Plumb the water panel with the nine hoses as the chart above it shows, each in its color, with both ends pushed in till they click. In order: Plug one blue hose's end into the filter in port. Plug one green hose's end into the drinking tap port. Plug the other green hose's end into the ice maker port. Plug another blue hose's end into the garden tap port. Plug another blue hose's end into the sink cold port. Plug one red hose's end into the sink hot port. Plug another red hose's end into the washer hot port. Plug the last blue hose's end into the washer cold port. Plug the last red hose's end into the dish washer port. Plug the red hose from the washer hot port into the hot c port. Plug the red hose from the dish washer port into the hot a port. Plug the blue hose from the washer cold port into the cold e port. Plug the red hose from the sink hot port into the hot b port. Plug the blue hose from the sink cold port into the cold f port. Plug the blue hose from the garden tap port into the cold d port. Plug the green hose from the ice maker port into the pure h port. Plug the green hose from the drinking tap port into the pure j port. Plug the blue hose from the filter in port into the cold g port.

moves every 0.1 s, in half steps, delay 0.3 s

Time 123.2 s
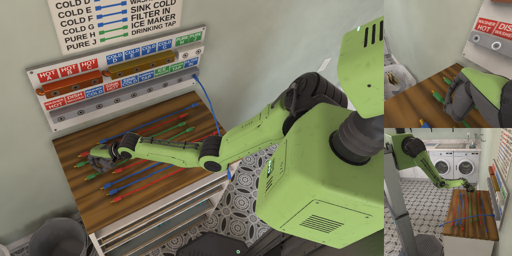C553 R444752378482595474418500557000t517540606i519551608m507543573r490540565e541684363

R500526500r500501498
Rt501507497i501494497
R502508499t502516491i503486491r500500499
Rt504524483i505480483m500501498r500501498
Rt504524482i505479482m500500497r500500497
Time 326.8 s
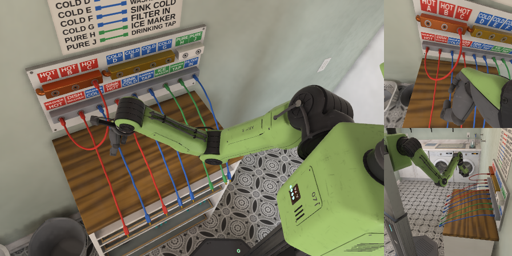C553 R467700364491591460475537589010t518530606i518565607m506544574r490540566e543682364

R549552425496432484500
R551554424495434487500
R554554425493434488500
R556550427492432490500
R556548427491434493500
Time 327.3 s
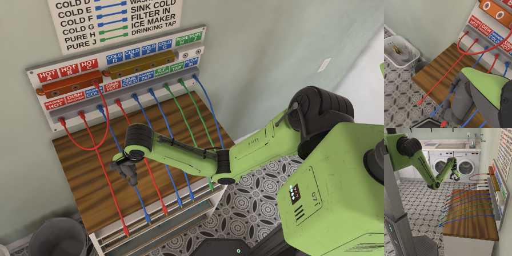C553 R481714345528589464433545559010t518530606i518565607m506544574r490540566e553689352

R554544432492438495500
R547536443492446495500
R528520465495468498500
R510508486
hold
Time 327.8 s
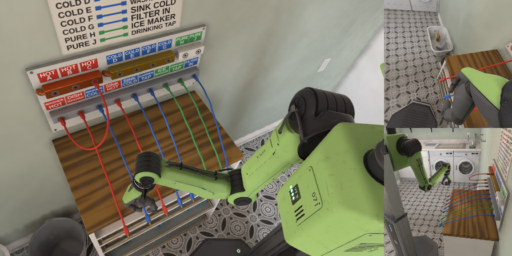C553 R496726328550584482416553510010t518530606i518565607m506544574r490540566e563692338

hold
R499498498500500500500 B501500500
B510500500
B525500500
B538500499
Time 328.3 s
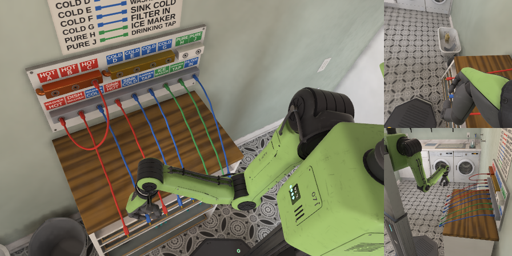C553 R498727326551584483415553505010t518530606i518565607m506544574r490540566e564692337

B542500499
B537500499
B522500499
hold
hold
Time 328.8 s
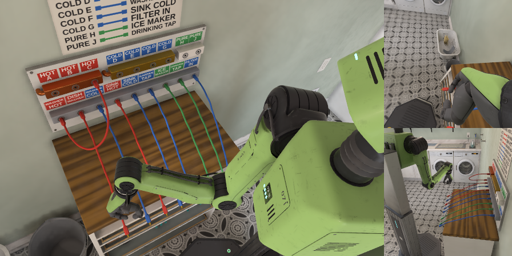C553 R478727326552584483415553505010t518530606i518565607m506544574r490540566e546692337

hold
hold
hold
hold
hold
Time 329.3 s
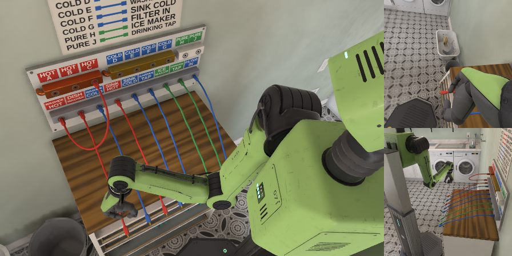C553 R479727326551584483415553506010t518530606i518565607m506544574r490540566e545692337

hold
hold
R497506499501498502500t500499500i500501500
R501536497501488508500t500498500
R509566495502478518500
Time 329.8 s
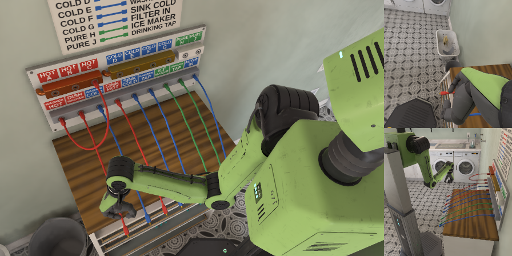C553 R479727326551584483415553506010t518530606i518565607m506544574r490540566e545692337

R514586493503472526500
R516588492505470530500
R509580495508468533500
R500568500510468539500
R496550506514470544500
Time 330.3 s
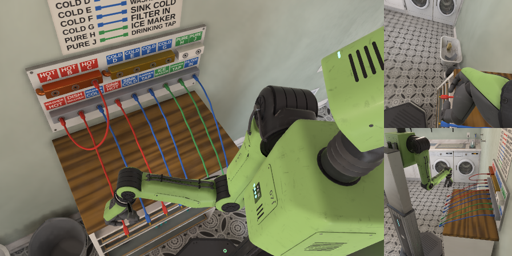C553 R480744325539592493408538489012t518528606i518566607m506544574r490540566e556693335

R493536511516472545500
R495524515521472546500
R497516514522476543500
R499508509514486527500
R499504503506496511500
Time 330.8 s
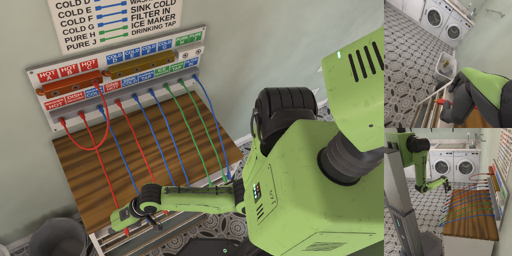C553 R478757327501599513406505466012t518528606i518566607m506544574r490540566e570693335

hold
R500500500500500500500
R500500500501500502500
R498510505501500508500
R495520510504500516500
